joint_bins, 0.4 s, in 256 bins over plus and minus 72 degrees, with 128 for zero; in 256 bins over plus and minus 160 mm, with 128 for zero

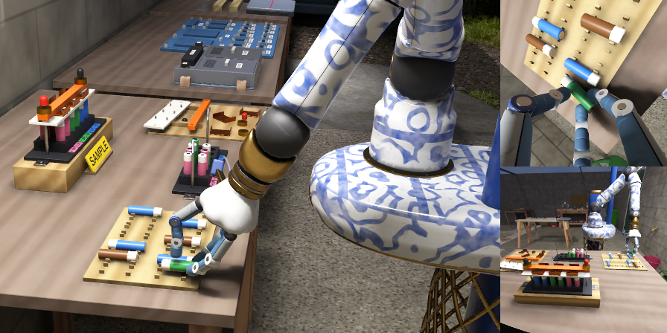R joints -83 41 -38 130 -26 1 -95, 401 256 40, 47 -3 -88, -88 6 -47, 22, tips 0 -28 147, 14 6 151, -12 4 150. Torso joints 590. Base. Camera 269 1100 557, 6 -92 -39, -99 -9 5

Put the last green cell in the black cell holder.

171 105 154 122 146 159 106 13 128 128 128 128 128 128 128 128 128 128 128 128 128
